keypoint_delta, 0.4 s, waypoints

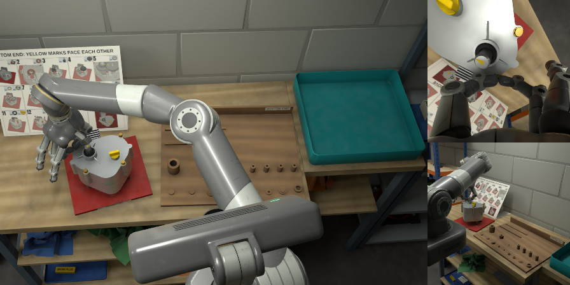R -371 1281 793, -1 100 0, -64 0 -77, 0, tips 0 -13 157, 30 102 172, 0 10 157, -30 102 172. Base. Camera 1441, 4 84 54, 100 -4 0

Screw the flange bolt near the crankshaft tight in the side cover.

R500508500505499497497499505t500509495i500501500m500484492r500501500 B500500499
